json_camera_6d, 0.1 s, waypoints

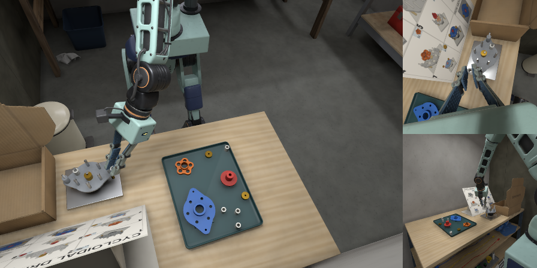R -238 87 726, -45 76 46, -71 -62 34, 14. Base. Camera 806, 8 -55 -83
{"arm": {"position": [-0.238, 0.087, 0.726], "rotation": [-0.545, 0.171, -0.821, -0.706, -0.622, 0.339], "gripper": 0.014}, "base": [0.000, 0.000, 0.000]}

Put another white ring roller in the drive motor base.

{"arm": {"position": [-0.273, 0.084, 0.713], "rotation": [-0.507, 0.056, -0.860, -0.678, -0.643, 0.358], "gripper": 0.000}, "base": [0.000, 0.000, 0.000]}
